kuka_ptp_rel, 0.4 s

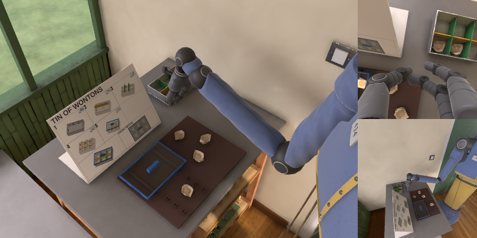R joints 8 7 27 107 5 -105 79, 656 -571 115, 19 -11 -98, -37 -93 3, 7, tips 0 -22 177, 15 24 178, -15 -10 160. Torso joints 929. Base. Camera 417 464 1171, 14 -65 -74, -98 -21 0

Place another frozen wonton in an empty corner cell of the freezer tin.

PTP_REL {A1 -3.76, A2 -5.62, A3 0.92, A4 6.27, A5 -12.82, A6 1.44, A7 -28.05}
GRIP(6.4)
